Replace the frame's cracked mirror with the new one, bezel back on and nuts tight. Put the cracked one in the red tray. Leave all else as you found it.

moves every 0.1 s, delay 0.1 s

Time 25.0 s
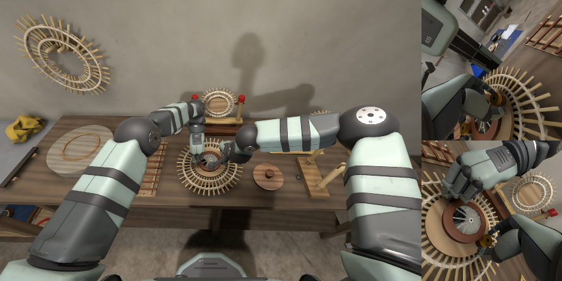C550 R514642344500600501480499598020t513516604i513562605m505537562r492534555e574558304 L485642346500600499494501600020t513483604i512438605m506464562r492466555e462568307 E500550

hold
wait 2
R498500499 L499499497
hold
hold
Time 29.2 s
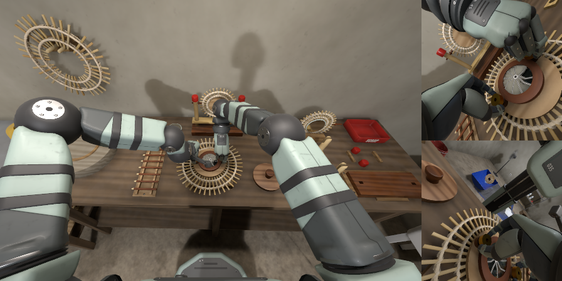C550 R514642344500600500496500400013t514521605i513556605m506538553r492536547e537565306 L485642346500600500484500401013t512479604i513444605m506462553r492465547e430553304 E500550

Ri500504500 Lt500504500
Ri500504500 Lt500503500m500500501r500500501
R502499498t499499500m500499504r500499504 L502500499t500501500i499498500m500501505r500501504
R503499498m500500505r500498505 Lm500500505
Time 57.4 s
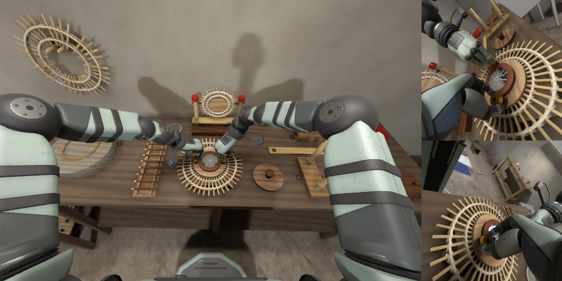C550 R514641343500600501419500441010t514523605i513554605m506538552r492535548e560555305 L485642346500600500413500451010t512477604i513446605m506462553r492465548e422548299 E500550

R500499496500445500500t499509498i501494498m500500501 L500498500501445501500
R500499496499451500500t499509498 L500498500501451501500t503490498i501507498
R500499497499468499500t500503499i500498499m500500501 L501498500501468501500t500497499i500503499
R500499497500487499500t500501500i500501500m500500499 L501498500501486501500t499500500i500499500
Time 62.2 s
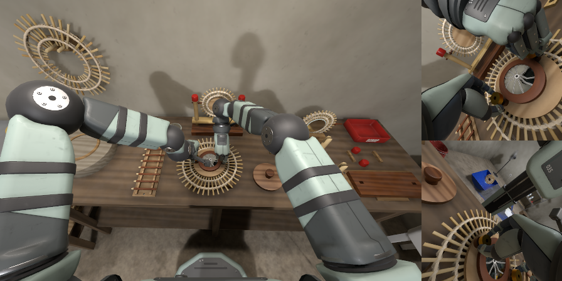C550 R514641343500600500497500400013t515520605i513555605m505538553r492535548e539566307 L485641346500600500483500401013t511478604i513444605m506462553r492465548e436544302 E500550

Rt500498499i500503500 Lt501503500i500497500
Rt499497499i500504500 Lt501504500
Lt501503500
R501499499500505500500t499499500i500503500m500499502r500500501 L500499499500504500500i500499500m500501504r500501503
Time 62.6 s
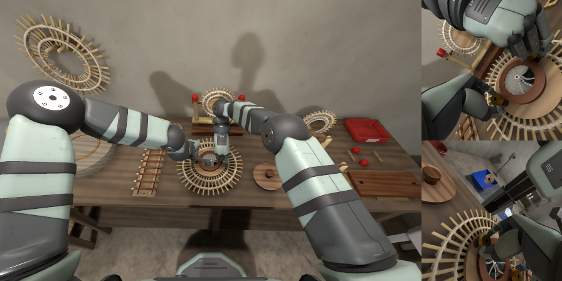C550 R514641343500600500496500400017t514518604i513557605m505538553r492535548e539566307 L485641346500600500483500401016t511481604i513442605m506462553r492465548e436544302 E500550

R501499499500523500500m500499505r500499504 L500500499500522500500t501501500i500498500m500500505r500501505
R501500498500542500500i499502500r500499505 L500500500500541500500i499498500
R500499498500552500500m500500505r500499505 L500499500500552499500m499500505r499500505e463511494
R500499499501556500500t499500500m500500505r500500504 L501498500500556499500
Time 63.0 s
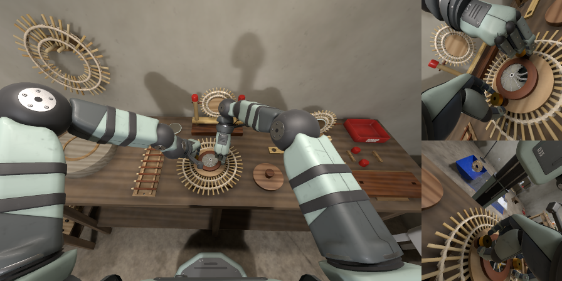C550 R514641343500600500466500406019t514517604i513560605m505537557r492534551e546562307 L485642346499600499455499411019t512482604i513440605m506462557r492466552e429545300 E500550

R501499499501557500500e549478493 L501499500500557499500m500501504
R501499499501557501500m500500502 L502499499500558499500m500500502
R501499499501556501500m500500502 L502499499500558499500
R501499499500557501500 L502500498500558499500m500500501
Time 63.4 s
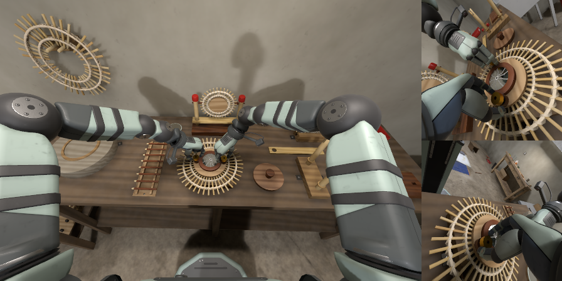C550 R514641343501600500408501461019t513517604i512561605m505536561r492534555e566552304 L485641347499600500404499472019t512483604i513439605m505463562r491466555e424549301 E500550

R500499500500557500500 L501500497500557499500
R500499500501557500500 L500500497499556499500
R500499499501557500500e504493496 L499500497499556499500
R500499499501556500500 L499500497500556499500
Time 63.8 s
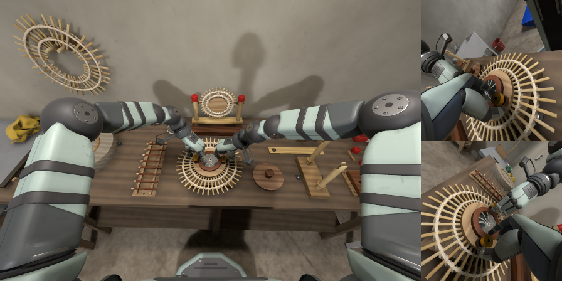C550 R514641343501600500414501551019t513517604i512561605m506536563r492534555e578546299 L485641347500600500421500561019t512483604i513439605m505463562r491466555e444559307 E500550

R500499500501554500500 L499499497500554499500
R500499500501551500500 L499499497500551500500
R499499500501537500500 L499499497500537500500
R499499500501518500500 L499499497500518500500
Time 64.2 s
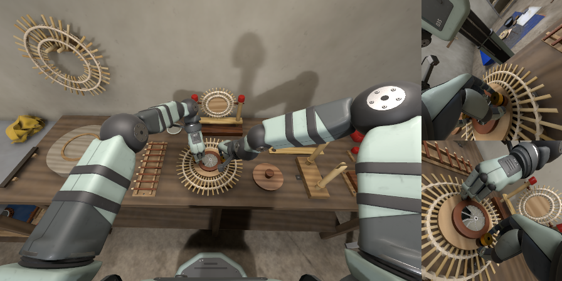C550 R514641343500600500465501594019t513517604i512561605m506536563r492534555e568543300 L485642346500600500478500597019t512483604i513439605m505463562r491466555e457568308 E500550

L499499498
R500499499500501500500
hold
hold
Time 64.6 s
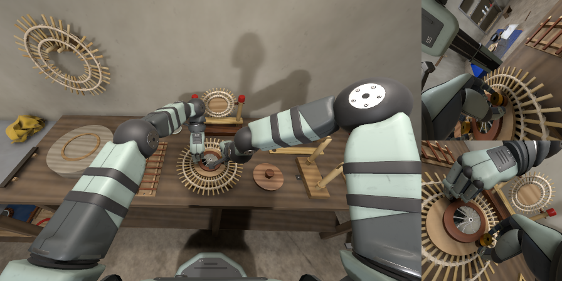C550 R514641344500600500481500598019t513517604i512561605m506536563r492534555e563543301 L486641346500600500494500600019t512483604i513439605m505463562r491466555e460570308 E500550

hold
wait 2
R499500499 L498499497
R498500499
hold
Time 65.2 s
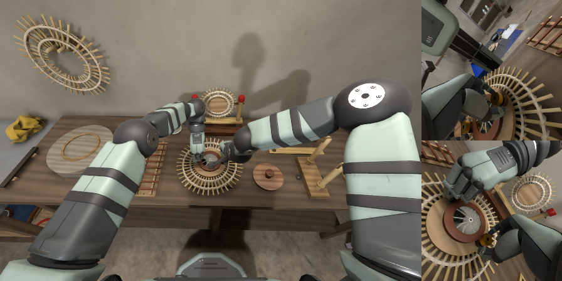C550 R514641344500600500481500598019t513517604i512561605m506536563r492534555e563543301 L485641346500600500493500600019t512483604i513439605m505463562r491466555e460570308 E500550

hold
hold
L500499496
R500499500t500501500i500498500 L500499495t500499500
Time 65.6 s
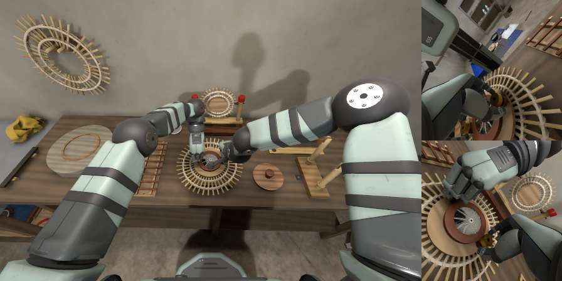C550 R514641344500600500481500598019t513517604i512561605m506536563r492534555e563543301 L485641346500600500493500600019t512483604i513439605m505463562r491466555e460569308 E500550

Rt500504500i500495500 Lt500495500i500503500
hold
R499500499t500504500i500495500 Li500504500
Rt500503500i500495500 Lt500501500i500503500
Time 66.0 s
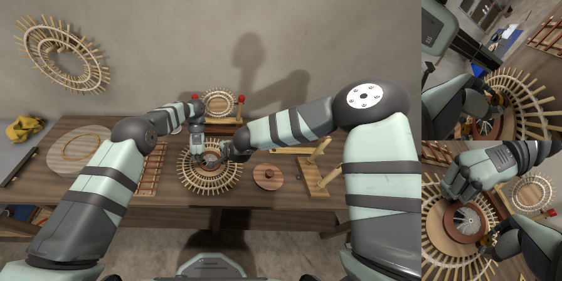C550 R514641344500600500481500598014t513520604i512557605m506536563r492534555e563543301 L485641345500600500493500600015t512480604i513441605m505463562r491466555e460569308 E500550

Rt500503500i501495500 L500499497i500503500
R500499498i501500500 Li500503500
Rt500501500i501496499 Li500503500
Rt500505499i501491498m500500498r500500499 Li500503500
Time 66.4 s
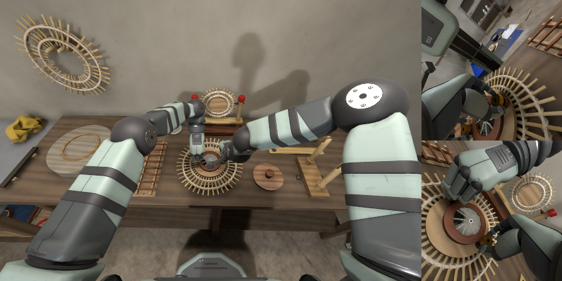C550 R514641344500600500481500598011t513522604i513556606m506536563r492534555e562543301 L485641345500600500493500600015t512481604i513445605m505463562r491466555e460568308 E500550

Rt501511497i502485495m500500497r500500497 Li500503500
Rt501513497i502484495 Li500504500
Ri502484495m500500497
Rm500500497r500500498 Lt500497500i500501500
Rt501512496r500500498 Lt501491498i501506498m500500498r500500499
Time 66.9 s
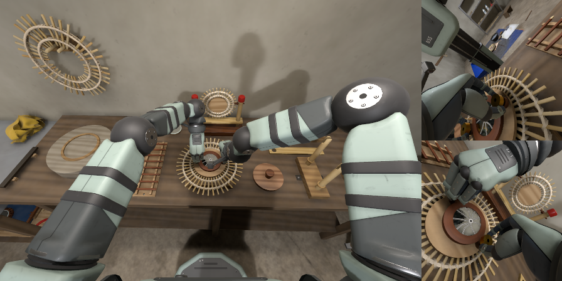C550 R514641344500600500481500598009t513524604i513554605m506536560r492534552e562543301 L485641345500600500493500600014t512482604i513448605m505463562r491466555e460568307 E500550

Rm500500497r500500498 L499500498t502485497i502511496m500500497r500500498
Lt501485496i502513495
R500499498500497500500t500512497m500500497r500500498 L499499498500497500500t501485496i502513495m500500497r500500498
R499499498500480500500e523505498 L499499498500480500500m500500497r500500498
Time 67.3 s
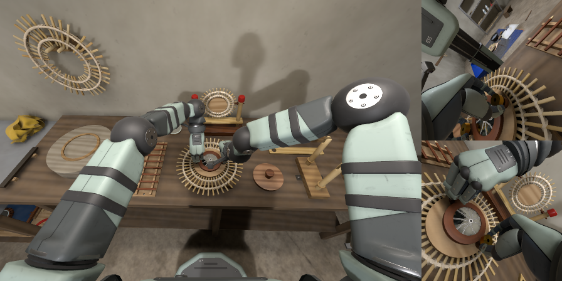C550 R514641344500600500481500598009t513524604i513555605m506537556r492534550e562543301 L485641345500600500493500600011t513479604i513449605m505463560r491466554e460568307 E500550

R499499498500462500500 L500499498500462501500r500500498
R499499498499450500500m500501498r500501499 L500499499500450501500m500500497r500500498
R499499498500445500500 L499498499500445501500
R499499498500443500500 L498498499500444500500m500500498r500500498
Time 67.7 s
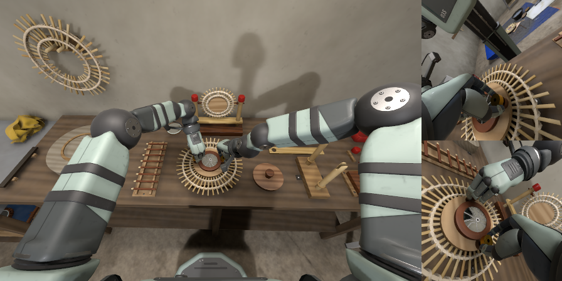C550 R513641344501600499439501579009t512524604i513554605m506537554r492534549e574544299 L485641345500600500449500586011t512479604i513449605m506463557r491466551e450562308 E500550

R499499499500442500500 L498498499500444500500m500500498r500499498e452480490
R499500499500443500500r500501499 L498499499500444501500
R499500498500443500500 L498499499500444501500t503486497m500500498r500499498
R500499498500443500500 L499499499501444501500
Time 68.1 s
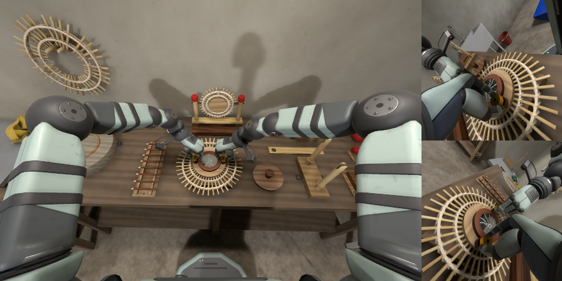C550 R513641344501600500400501509010t513523604i513553605m506538553r492535548e573549301 L485641346500600500402500521011t511479604i513448605m506463554r491465549e431552304 E500550

R500499498500443500500 L499499499501443501500
R500500498500442500500 L499499499500443500500e491493494
R499500498499443500500 L498499498500443500500
R499499498499444499500 L498500498500445501500
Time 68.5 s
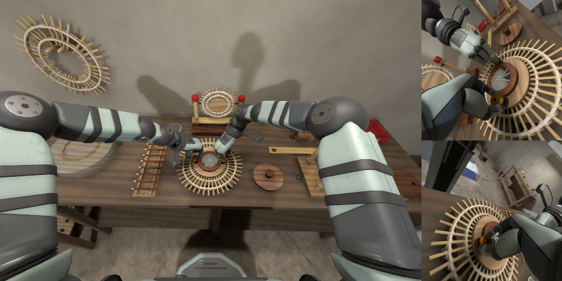C550 R514641344500600501426501433010t513523604i513553605m506538553r492536547e557556306 L485641346500600500418500442010t512478604i513448605m506463553r491464548e422547299 E500550

R499499497500446499500 L499500499500447501500
R499498497500459500500 L500499499501459501500
R499497498500480500500 L501497498501479501500t500488497i502515495m500499499r500499499e522501505
R499497498 L500496499
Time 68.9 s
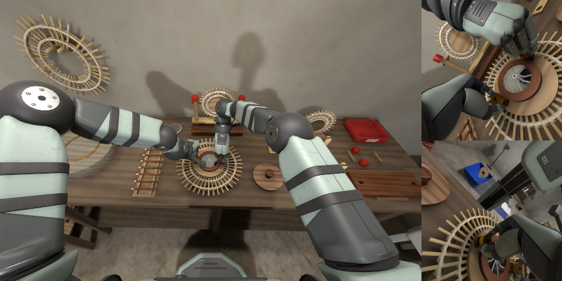C550 R513641344500600500494500400010t514522604i513553605m506538553r492536547e539566307 L485641346500600500481500402010t513478604i513447605m506463553r491464548e435544301 E500550

R498496498t499514496i502487496 L499497499
hold
R500498498 L501499499
L501499499
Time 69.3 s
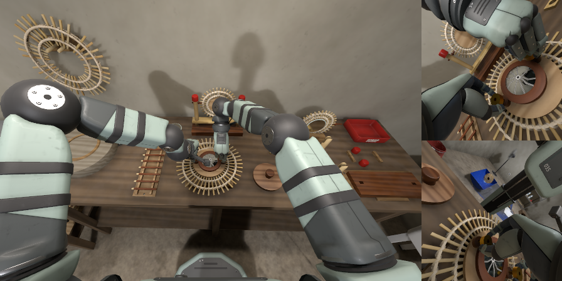C550 R513640344500600500495500400010t512523604i513553605m506538553r492536547e540566307 L485640346500600500483500401011t513478605i513448605m506462552r491464547e435544301 E500550

hold
Rt503514496
hold
hold
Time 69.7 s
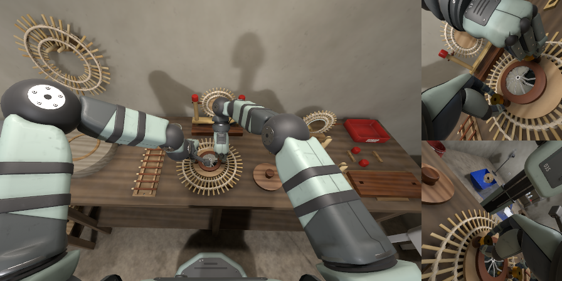C550 R513640344500600500495500400010t511523604i513553605m506538553r492536547e539566307 L485640346500600500483500402011t513478605i513448605m506462552r491464547e435543301 E500550

hold
R501499498 L501499499
R502498497 L502499499
hold
